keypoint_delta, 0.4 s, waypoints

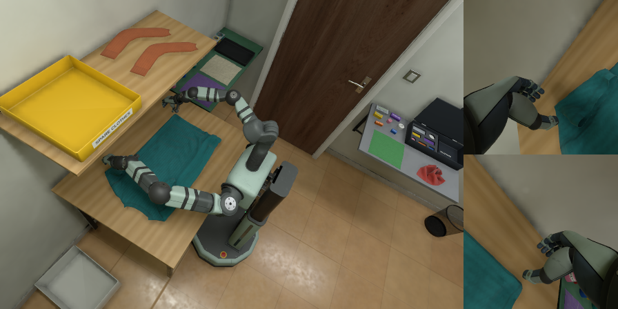R -138 1324 1126, -6 100 3, -88 -7 47, 49, tips 13 8 104, 18 70 105, 3 70 105, -10 71 102. L -368 1313 688, -8 100 5, 82 10 -56, 50, tips 12 -8 104, 18 -71 105, 3 -71 105, -11 -71 102. Base. Camera 1429, 17 83 53, 98 -20 0

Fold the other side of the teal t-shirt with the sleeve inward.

R500535501503500497495500502t500501500i500500500m500500500r500500500 L500535500504500498496500503t500500500i500500500m500500500r500500500 B500500500
